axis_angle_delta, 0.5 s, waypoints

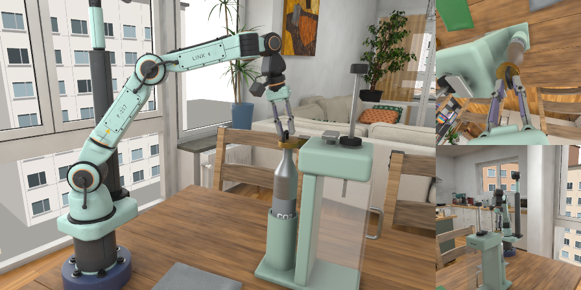R 398 263 395, 22 13 -97, -97 -5 -23, 17. Camera 606 -471 551, -46 85 -26, 88 48 1

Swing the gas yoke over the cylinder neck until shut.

position: -3.8 -2.4 5.2; rotation: 0.05 0.34 -0.94 0.1; gripper: 6.4
